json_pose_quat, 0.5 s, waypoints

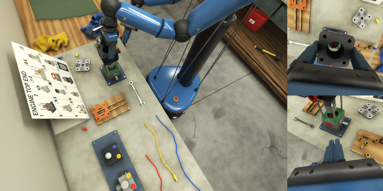R 453 -148 127, 62 44 -64, 58 -82 0, 4. L 589 -52 222, 25 1 -97, 0 -100 -1, 86. Base. Camera 698 484 853, -22 -33 -92, -88 48 3
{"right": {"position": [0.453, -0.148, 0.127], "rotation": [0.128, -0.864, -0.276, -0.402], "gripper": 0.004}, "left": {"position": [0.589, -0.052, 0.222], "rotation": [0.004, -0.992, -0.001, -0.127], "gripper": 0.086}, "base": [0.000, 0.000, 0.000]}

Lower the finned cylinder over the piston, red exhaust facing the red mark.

{"right": {"position": [0.452, -0.148, 0.128], "gripper": 0.007}, "left": {"position": [0.589, -0.050, 0.214], "rotation": [0.003, -0.992, -0.002, -0.129], "gripper": 0.078}}
